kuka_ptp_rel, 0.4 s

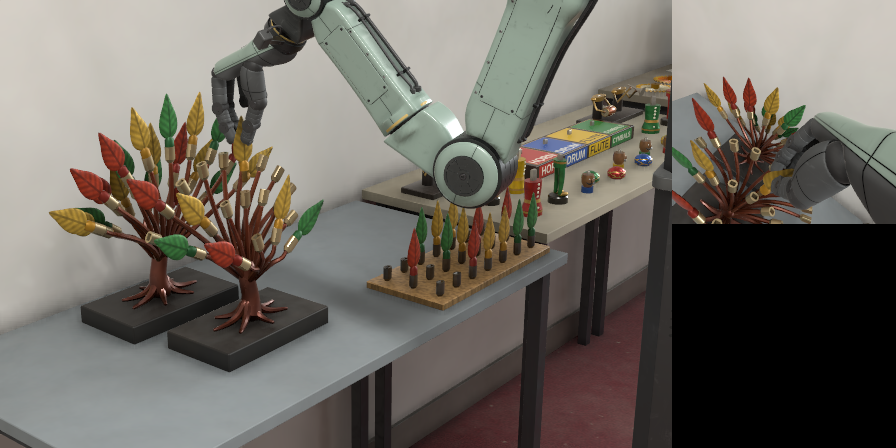R joints -2 13 126 -8 -100 8, 595 10 346, 4 -1 -100, 98 -17 4, 0, tips 20 45 148, 31 65 150, 8 63 150, -14 52 68. Torso joints 751. Camera -335 1429 780, 45 -83 -33, -88 -47 -1

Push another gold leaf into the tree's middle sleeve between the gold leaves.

PTP_REL {A1 1.55, A2 -0.71, A3 -0.04, A4 3.84, A5 1.47, A6 -3.27}
GRIP(0.0)
